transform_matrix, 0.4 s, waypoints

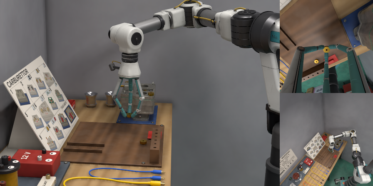R 319 -493 76, 0 0 -100, -100 8 0, 18, tips 0 -14 199, 13 8 199, -15 9 199. Base. Camera 1109 966 644, -48 -83 -28, -87 49 2
matrix: -0.076 -0.997 0.004 0.319 -0.997 0.076 0.002 -0.493 -0.002 -0.004 -1.000 0.076; gripper: 0.018; thumb: 0.000 -0.014 0.199; index: 0.013 0.008 0.199; middle: -0.015 0.009 0.199
base: 0.000 0.000 0.000

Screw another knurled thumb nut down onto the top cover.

matrix: 0.592 -0.806 0.003 0.301 -0.806 -0.592 -0.002 -0.538 0.003 -0.001 -1.000 0.100; gripper: 0.003; thumb: 0.000 -0.003 0.195; index: -0.003 0.000 0.193; middle: 0.002 -0.001 0.193
